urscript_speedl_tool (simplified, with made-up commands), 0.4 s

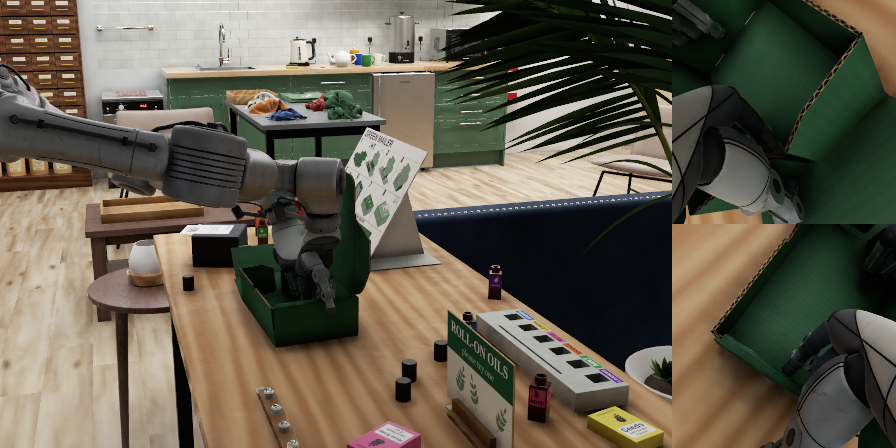R -31 510 1317, 21 83 -52, -29 56 78, 47, tips 11 6 134, 17 93 136, 7 46 77, -11 44 72. L -88 561 1563, 13 95 28, -30 -23 93, 0, tips 18 -40 123, 21 -54 122, 7 -49 68, -11 -48 62. Base. Camera 571, 0 26 97, 100 1 0

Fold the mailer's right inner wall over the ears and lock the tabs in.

right: speedl(in_tool([-0.001, 0.007, 0.015, 0.10, 0.00, 0.01]), a=5)
right: rq_move(137)
right: set_thumb([0.000, 0.000, 0.000])
right: set_index([-0.003, 0.005, 0.000])
right: set_middle([0.002, -0.001, 0.003])
right: set_ring([0.000, 0.000, 0.000])
left: speedl(in_tool([0.000, 0.001, 0.000, 0.00, 0.00, 0.00]), a=5)
left: rq_move(254)
left: set_thumb([0.000, 0.000, 0.000])
left: set_index([0.000, 0.000, 0.000])
left: set_middle([0.000, 0.000, 0.000])
left: set_ring([0.000, 0.000, 0.000])
set_base([0.000, 0.000, 0.000])
